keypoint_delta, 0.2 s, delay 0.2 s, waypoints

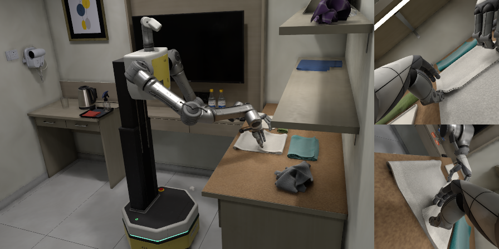R 380 845 1782, 34 94 -3, 9 0 100, 38, tips 14 24 134, 25 78 136, 6 77 135, -11 78 131. L 457 844 1979, 43 87 -23, -77 49 40, 38, tips 14 -23 134, 24 -78 135, 6 -78 135, -12 -78 132. Base. Camera 887, -2 36 93, 100 7 0

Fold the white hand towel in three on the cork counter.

R489483504503500495504500504t500499500i500499500m500500500r500500500 L492485503486504507490511506t500500500i501499500m500499500r500501500 B501500500
